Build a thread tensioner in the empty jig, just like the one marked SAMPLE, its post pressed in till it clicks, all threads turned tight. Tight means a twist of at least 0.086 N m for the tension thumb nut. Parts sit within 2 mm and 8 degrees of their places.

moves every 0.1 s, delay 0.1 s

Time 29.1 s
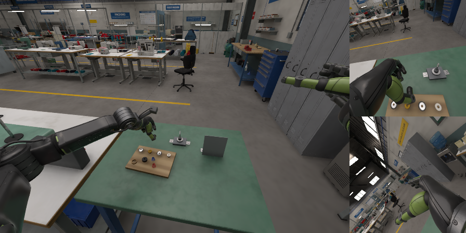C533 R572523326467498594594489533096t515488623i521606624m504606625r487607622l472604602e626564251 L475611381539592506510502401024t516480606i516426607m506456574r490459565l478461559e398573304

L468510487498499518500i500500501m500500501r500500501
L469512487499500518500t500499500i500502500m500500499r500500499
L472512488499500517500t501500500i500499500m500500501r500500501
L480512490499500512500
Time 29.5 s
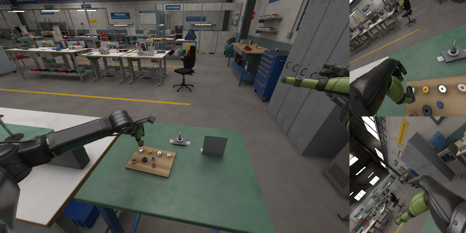C533 R571523326467498594594489533096t515488623i521606624m504606625r487607622l472604602e626564251 L460617375513599504510503401022t516479606i517428608m506456574r490460566l478461559e394571302

L488511494499500508500i500499500
L494509497
L498505498500500502500
L499502498r500500499
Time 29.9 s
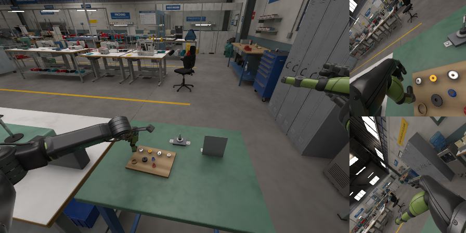C533 R572523326467498594594489533096t515488623i521606624m504606625r487607622l472604602e626564251 L453622373500600503510503401023t517479606i517427608m506456575r490460567l478461559e393571301

hold
hold
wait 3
L501499499
hold
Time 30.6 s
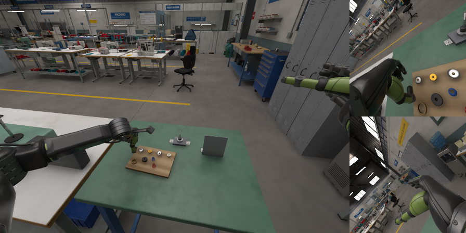C533 R572523326467498594594489533096t515488623i521606624m504606625r487607622l472604602e626564251 L453623373499600503510503401023t517479606i517427608m506456575r490460566l478461559e393571301

L501499499
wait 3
L503502499t499498500i500502500m500500499
L506505499t500496499i501504499m500500497r500500498l501499499
L509509499t500498500i500501500m500500499r499500500l501500500
